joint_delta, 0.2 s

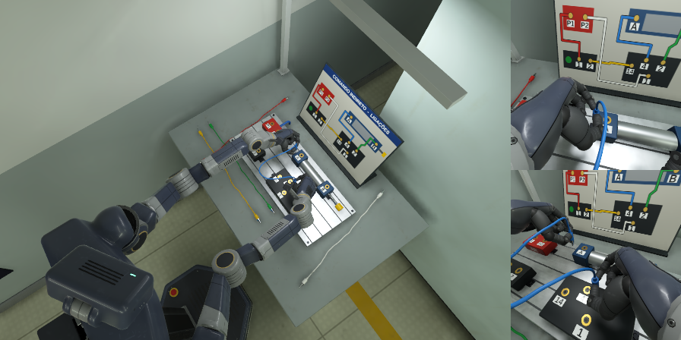R joints -40 64 69 37 -13 -47 -10, 668 146 88, -8 62 -78, 99 14 0, 2, tips 17 34 107, 18 57 108, 7 45 63, -10 43 56, -22 42 51. L joints 27 56 -40 43 46 -41 35, 758 254 104, 30 -55 -78, -88 -47 0, 2, tips 18 -34 106, 18 -58 108, 6 -45 63, -10 -43 56, -22 -42 51. Torso joints 644. Base. Camera 313 -200 1382, 18 34 -92, 83 -56 -4

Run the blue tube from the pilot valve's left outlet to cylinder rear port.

R500506490463480529530498t501505498i501494496m500500500r500500500l500500500 L500500500500500500500498t500495498i501506497m500501501r500500500l501501500 B500500500
